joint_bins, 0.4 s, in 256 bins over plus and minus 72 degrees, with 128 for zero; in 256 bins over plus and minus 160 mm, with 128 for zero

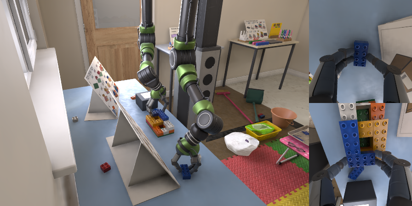R joints -66 -16 95 35 -93 62, 125 26 64, 5 5 -100, 100 0 5, 57, tips 0 -36 144, 12 39 146, -12 39 146. L joints 79 -17 88 40 -82 70, 192 429 26, 0 0 -100, 93 -36 0, 26, tips 0 21 145, 12 -22 146, -12 -21 147. Torso joints 764. Base. Camera 571 933 660, -38 -80 -47, -91 42 1

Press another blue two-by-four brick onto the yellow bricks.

128 126 135 128 124 131 118 128 108 132 128 146 130 128 146 130 122 125 141 124 116 141 21 128 128 128 128 128 128 128 128 128 128 128 128 128
